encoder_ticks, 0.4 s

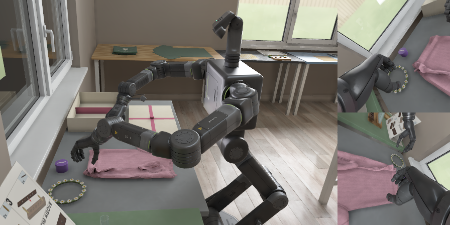R joints 77 44 -87 99 82 -42 -6, 501 -92 131, 4 8 -100, 52 85 9, 39, tips 15 20 124, 21 74 125, 4 74 125, -13 74 121, -27 76 110. L joints 76 38 -79 81 67 -47 15, 617 148 142, 8 -5 -100, -85 51 -9, 39, tips 15 -20 124, 21 -74 125, 4 -74 125, -13 -75 122, -28 -76 109. Torso joints 295. Base. Camera 475 1173 812, -16 -90 -41, -99 15 5
2928,2554,1057,3175,2983,1567,1983,39,15,20,124,21,74,125,4,74,125,-13,74,121,-27,76,110,2907,2484,1147,2972,2813,1516,2217,39,15,-20,124,21,-74,125,4,-74,125,-13,-75,122,-28,-76,109,295,0,0,2048

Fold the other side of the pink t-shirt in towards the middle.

2911,2519,1050,3126,2839,1575,2174,27,15,27,124,21,69,125,4,67,125,-13,67,121,-27,70,110,2852,2518,1157,3003,2870,1610,2091,27,15,-27,124,21,-67,125,4,-69,125,-13,-68,122,-28,-70,109,295,0,0,2048
